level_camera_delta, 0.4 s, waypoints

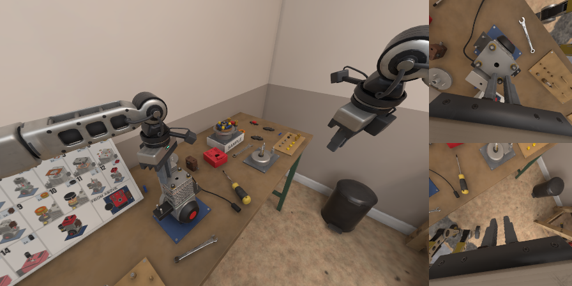R 300 223 332, 6 95 29, 87 -20 46, 15. L -141 343 341, 1 100 0, -22 0 -97, 15. Base. Camera 540, 0 55 83, 100 0 0

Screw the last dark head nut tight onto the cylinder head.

R500500500 L499500497500564500485 B500500500
